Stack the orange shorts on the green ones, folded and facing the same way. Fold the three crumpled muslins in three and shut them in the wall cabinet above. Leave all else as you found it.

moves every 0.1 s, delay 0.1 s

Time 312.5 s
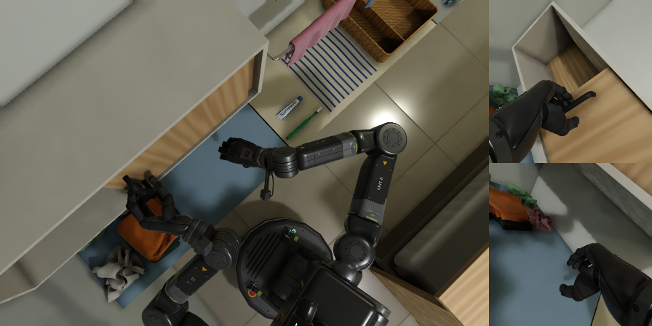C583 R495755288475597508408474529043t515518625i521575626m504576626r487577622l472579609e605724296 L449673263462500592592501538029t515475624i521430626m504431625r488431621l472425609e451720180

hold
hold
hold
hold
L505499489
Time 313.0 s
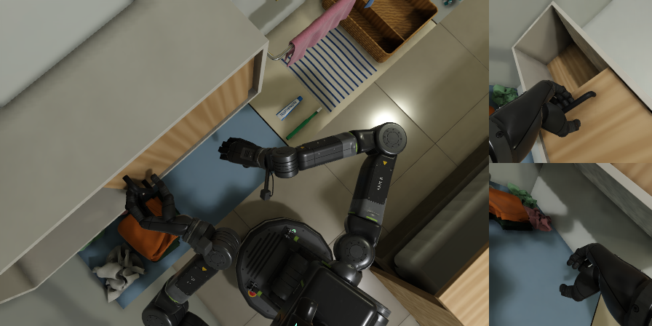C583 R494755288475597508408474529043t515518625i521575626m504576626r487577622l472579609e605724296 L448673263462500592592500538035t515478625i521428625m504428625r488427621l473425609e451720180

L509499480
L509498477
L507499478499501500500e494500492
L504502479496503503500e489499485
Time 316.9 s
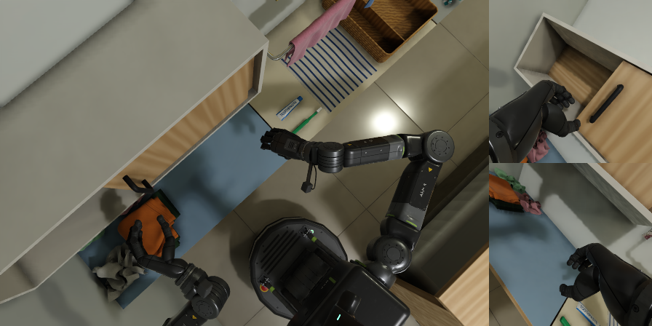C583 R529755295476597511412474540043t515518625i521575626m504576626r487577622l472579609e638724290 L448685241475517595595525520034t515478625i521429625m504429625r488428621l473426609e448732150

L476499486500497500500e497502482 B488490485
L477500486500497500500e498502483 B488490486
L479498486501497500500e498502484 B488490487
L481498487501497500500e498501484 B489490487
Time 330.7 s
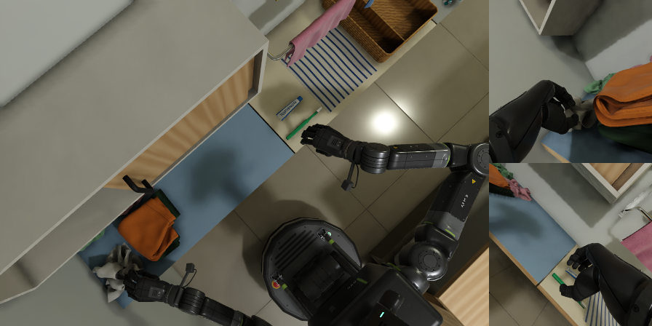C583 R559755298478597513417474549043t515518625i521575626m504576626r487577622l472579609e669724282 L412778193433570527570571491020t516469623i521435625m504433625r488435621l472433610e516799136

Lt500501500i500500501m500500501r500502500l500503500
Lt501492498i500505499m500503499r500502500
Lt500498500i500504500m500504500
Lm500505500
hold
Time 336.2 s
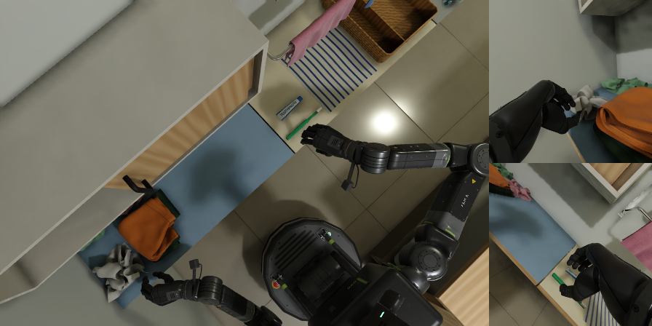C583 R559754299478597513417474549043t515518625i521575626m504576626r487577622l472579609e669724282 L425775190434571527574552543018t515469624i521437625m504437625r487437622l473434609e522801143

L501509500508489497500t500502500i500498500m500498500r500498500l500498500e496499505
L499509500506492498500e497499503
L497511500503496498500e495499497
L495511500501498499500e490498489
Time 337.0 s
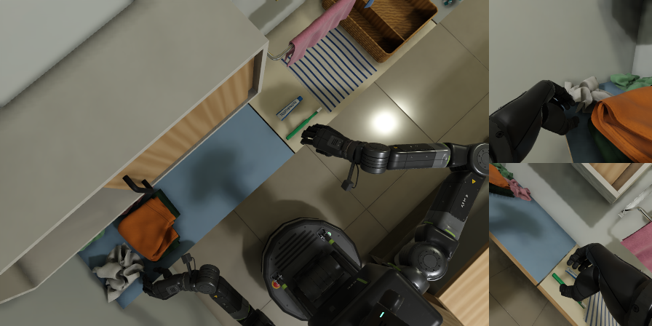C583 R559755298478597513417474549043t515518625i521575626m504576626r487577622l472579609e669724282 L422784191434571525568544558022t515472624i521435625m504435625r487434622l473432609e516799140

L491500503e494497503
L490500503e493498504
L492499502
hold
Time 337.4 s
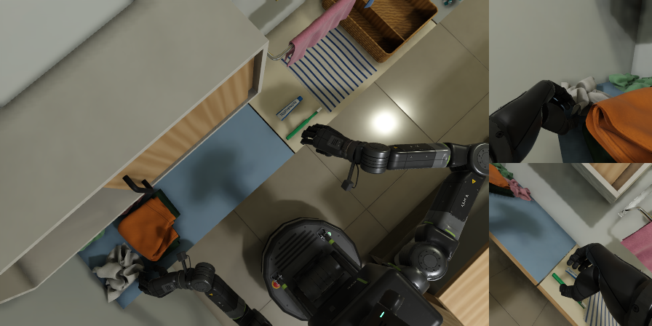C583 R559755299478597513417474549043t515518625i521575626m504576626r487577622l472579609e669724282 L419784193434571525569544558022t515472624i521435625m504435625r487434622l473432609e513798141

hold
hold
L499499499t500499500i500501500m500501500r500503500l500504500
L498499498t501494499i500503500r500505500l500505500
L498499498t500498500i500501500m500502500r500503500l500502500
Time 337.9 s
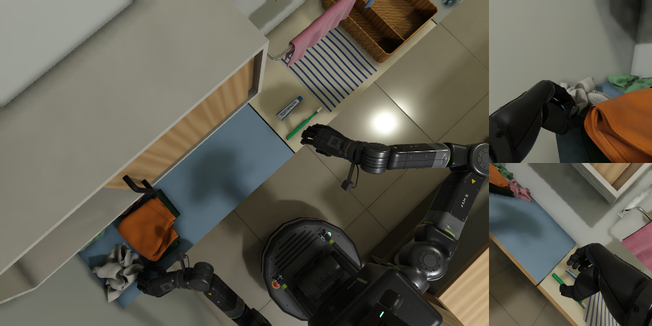C583 R559755298478597513417474549043t515518625i521575626m504576626r487577622l472579609e669724282 L418784193434571525569544558021t515471624i521435625m504435625r487436622l473434609e512798142

L498499498t500497500i500504500m500505500r500506500l500505500
L498499498t500498501i500504500r500506500l500505500
L498499499t500497500i500504500m500505500r500506500l500505500
L498499499t500496500i500505500m500505500r500506500l500505500
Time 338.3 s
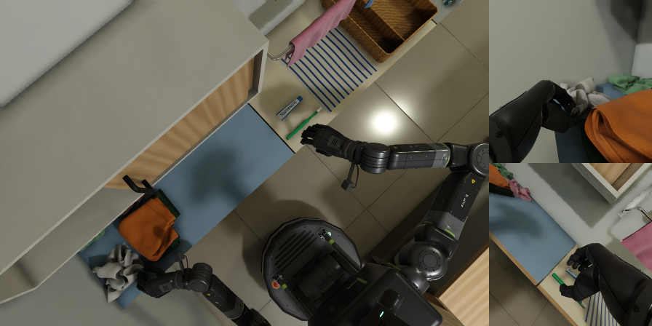C583 R559755299478597513417474549043t515518625i521575626m504576626r487577622l472579609e669724282 L417784192434571525569544558013t515467624i521440625m504440625r487443622l473440609e512798142

Lt500495500i500505500m500505500r500506500l500505500
Li500505500m500505500r500506499l500505500
Lt500496500i500505500m500505500r500506499l500505500
Lt500495500i500505500m500505500l500505500
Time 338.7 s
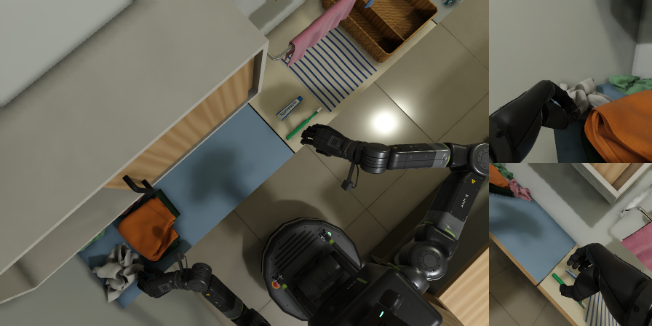C583 R559755299478597513417474549043t515518625i521575626m504576626r487577622l472579609e669724282 L416784192434571525569544558002t515462624i521445625m504446625r487450622l473446609e512797142

Lt500495500i500505500m500505500l500504500
Lt500494500i500506499m500505500
Lt500493499i500506498
Lm500502499
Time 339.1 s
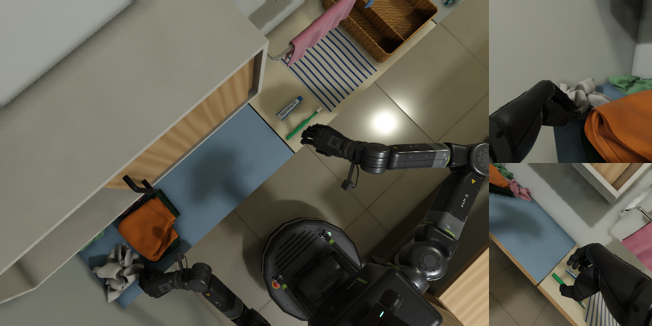C583 R559755299478597513417474549043t515518625i521575626m504576626r487577622l472579609e669724282 L416784192434571525569544558000t515461626i522448626m504451626r487453621l473451609e512797142

Lt502481493i498511496m501506497
Lt503469486i498516493m501509495
L500494498499502501500t504464482i498519491m501510494
L500486497497507502500t505466483
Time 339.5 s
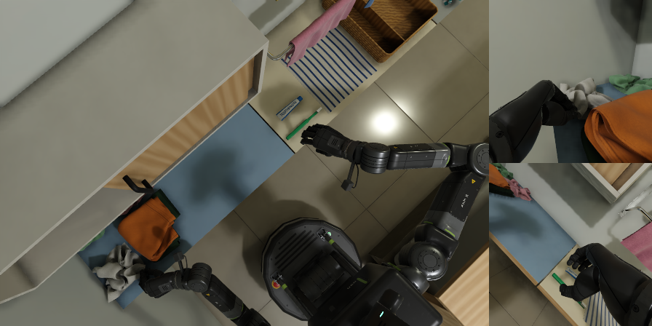C583 R559755299478597513417474549043t515518625i521575626m504576626r487577622l472579609e669724282 L416784192434571525569544558000t514459625i520450626m504452626r487453621l473451609e512797142

L500480496495510502500
L500478496494511502500
L499477497494511503500m502506497
L499476497494511503500e485491480
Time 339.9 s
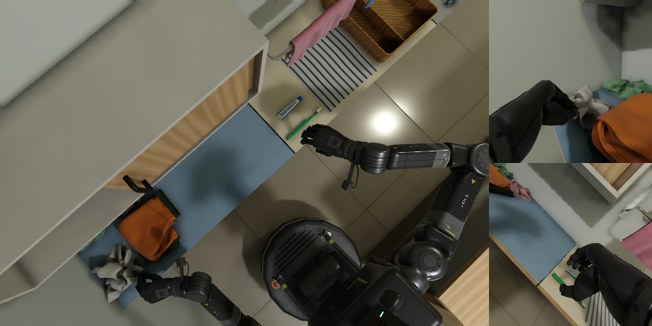C583 R559755298478597513417474549043t515518625i521575626m504576626r487577622l472579609e669724282 L416776192436571529575550544000t514455624i521449626m503455624r487453621l473451609e508796136

L499475496494511504500e484489478
L499475496494512504500e485489476
L500476496494513505500e485488476
L500474497494513505500e485486474
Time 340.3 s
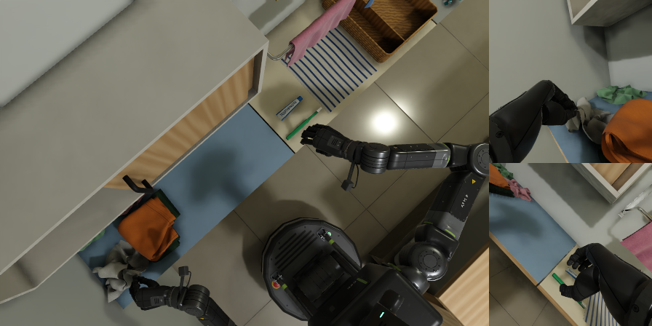C583 R559755298478597513417474549043t515518625i521575626m504576626r487577622l472579609e669724282 L416766191437570533577558526000t514455624i521449626m505454625r487453621l473451609e502792127

L500474497494513505500e484483474
L500473497494513506500e484481474
L500473497494513506500e484479474
L500472497494513505500
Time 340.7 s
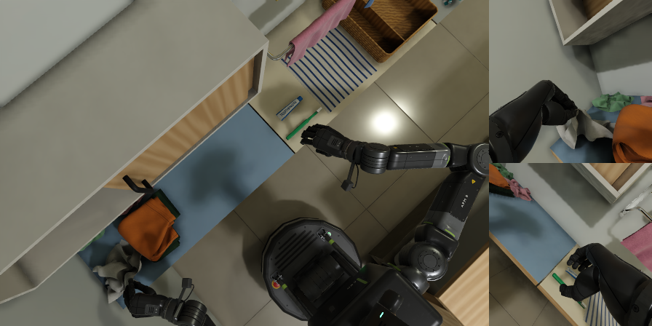C583 R559755298478597513417474549043t515518625i521575626m504576626r487577622l472579609e669724282 L416755190438568538575565506000t514455624i521449626m505453625r487453621l473451609e495785116

L500471498494513505500
L500470498495513505500
L500470498495513505500t505470485
L501470498494513505500
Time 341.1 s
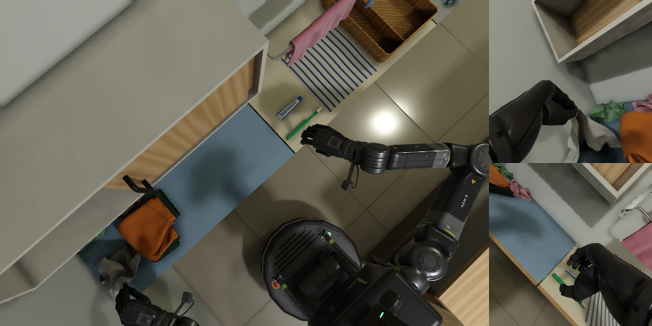C583 R559754298478597513417474549043t515518625i521575626m504576626r487577622l472579609e669724282 L416744189440567543571570489000t514455624i521449626m505453625r487453621l473451609e488775106

L501476498495511504500
L500487499
L500496500500501501500m500509495
hold
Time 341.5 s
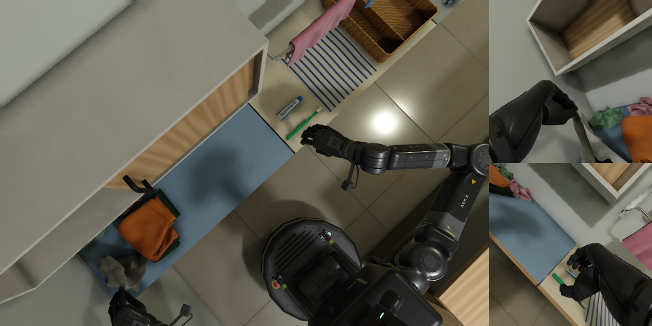C583 R559754298478597513417474549043t515518625i521575626m504576626r487577622l472579609e669724282 L416735189443567547564572474000t514455624i521449626m505453625r487453621l473451609e484764099

hold
hold
Lm502507496
hold
L502493500499500502500e497495498
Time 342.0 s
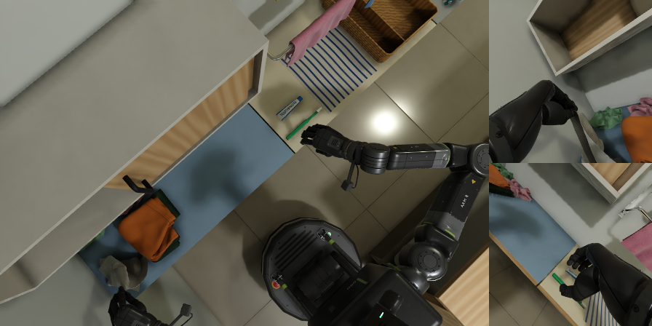C583 R559754298478597513417474549043t515518625i521575626m504576626r487577622l472579609e669724282 L416735189443567547564573475000t513454624i521449626m503454625r487453621l473451609e484765099

L504480501498498506500e492490501
L507469503497496509500e487486506
L509466505497496509500
L510467506497496509500
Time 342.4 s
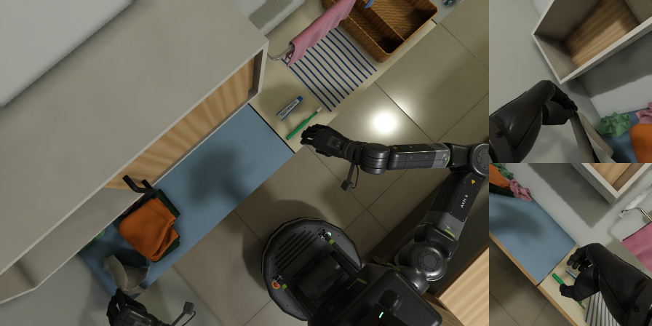C583 R559754298478597513417474549043t515518625i521575626m504576626r487577622l472579609e669724282 L417726190435563543558577474000t513454624i521449626m503454625r487453621l473451609e481761100

L511468507497496510500
L511469507497496509500
L512471507498497508500
L513471508499499507500
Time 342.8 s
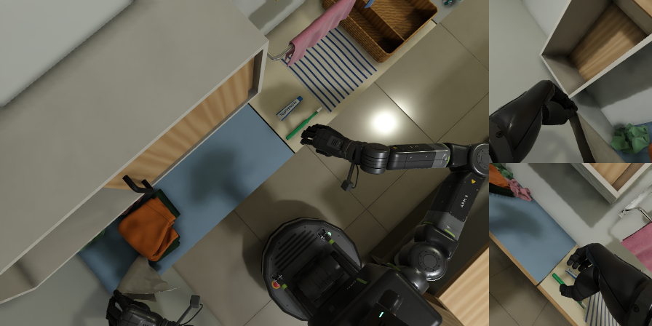C583 R559754298478597513417474549043t515518625i521575626m504576626r487577622l472579609e669725282 L421713192425556536549583474000t513454624i521448626m503454625r487453621l473451609e475755105

L514471508501501505500
L516470509502503504500
L518470510502504503500
L519471511502503503500
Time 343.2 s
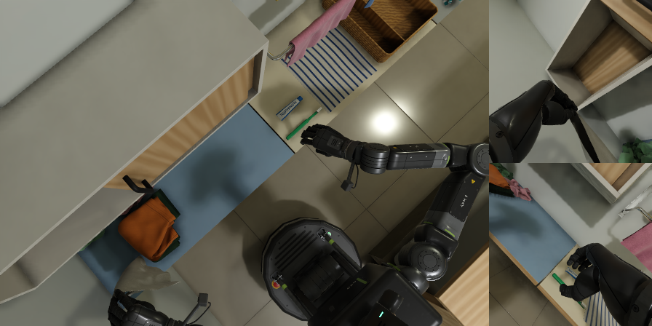C583 R559755298478597513417474549043t515518625i521575626m504576626r487577622l472579609e669725282 L427700196422549538542587474000t513454624i521448626m503454625r487453621l473451609e470751112

L519473512502503503500
L520475514502503503500
L521478515502503503500
L521481515502504503500
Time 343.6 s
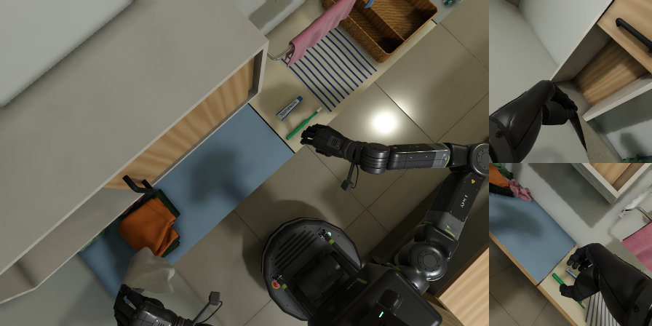C583 R559755298478597513417474549043t515518625i521575626m504576626r487577622l472579609e669725282 L435689202422545542538589475000t513454624i521448626m503454625r487453621l473451609e466747122

L520485515501505501500e495491520
L520488516499507500500
L520489516498508498500
L520490517498509497500
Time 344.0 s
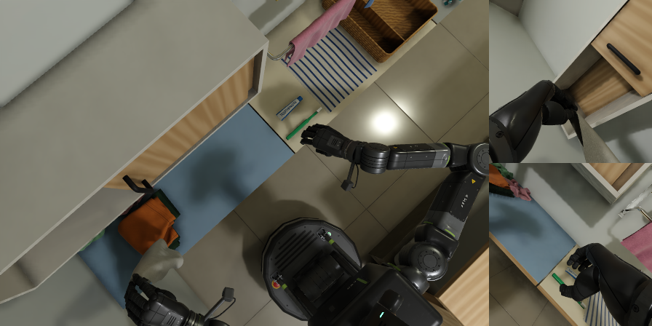C583 R559754298478597513417474549043t515518625i521575626m504576626r487577622l472579609e669724282 L444684210425544549535589472000t513454624i521448626m503454625r487453621l473451609e463743132

L520490518498509497500
L521491519498509497500
L522490518498509496500
L522491519497509496500
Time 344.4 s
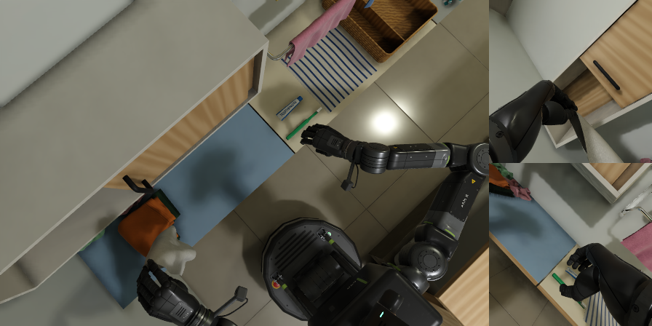C583 R559755299478597513417474549043t515518625i521575626m504576626r487577622l472579609e669724282 L453680218434550556535587464000t513454624i521448626m503454625r487453621l473451609e462739142

L522492520497508497500
L523492521498508497500
L523493522498509497500
L523494522497509497500
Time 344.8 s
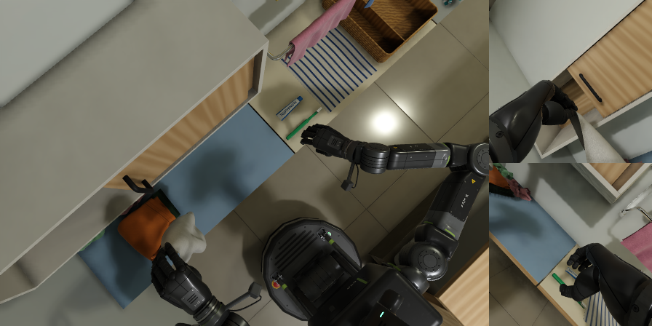C583 R559755299478597513417474549043t515518625i521575626m504576626r487577622l472579609e669724282 L463677228444555562534583457000t513454624i521449626m503454625r487453621l473451609e462734153

L524494523497509497500
L525494524498509497500
L524496525498509496500
L524497525498509496500e507491521
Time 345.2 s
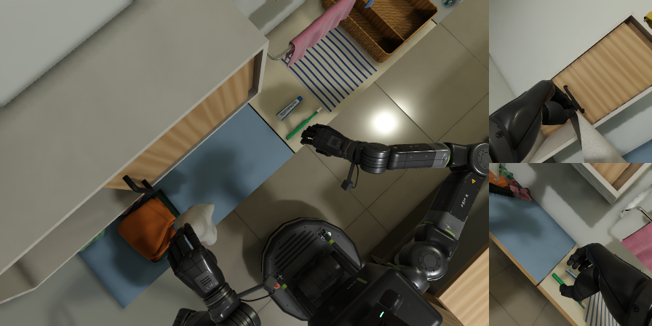C583 R559755299478597513417474549043t515518625i521575626m504576626r487577622l472579609e669724282 L473676239455560566532580449000t513454624i521449626m502454625r487453621l473451609e465729164

L524496525498508497500
L520497521498507498500
L511498510
L503499501
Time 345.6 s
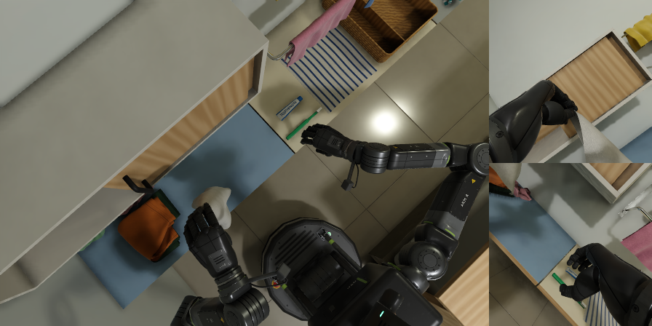C583 R559755299478597513417474549043t515518625i521575626m504576626r487577622l472579609e669724282 L483675249465565568529576443000t513454624i521449626m502454625r487453621l473451609e468725173

hold
hold
hold
hold
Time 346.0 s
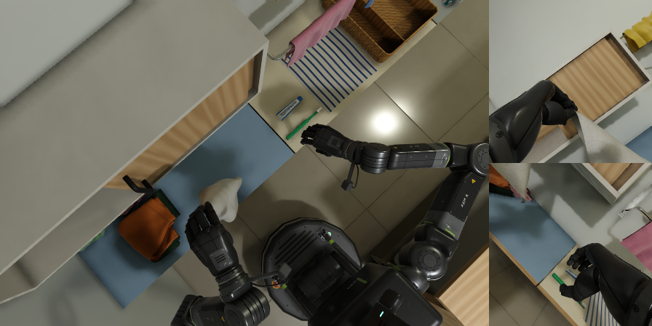C583 R559755298478597513417474549043t515518625i521575626m504576626r487577622l472579609e669724282 L483675249465564568529577443000t513454624i521449626m502454625r487453621l473451609e468725174

hold
hold
hold
hold
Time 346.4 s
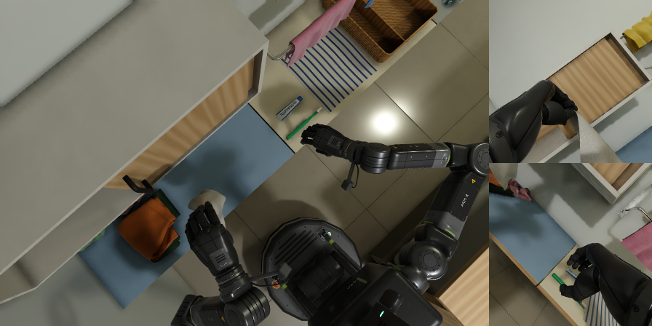C583 R559755299478597513417474549043t515518625i521575626m504576626r487577622l472579609e669724282 L483675249465564568529577443000t513454624i521449626m502454625r487453621l473451609e468725174

hold
hold
hold
hold
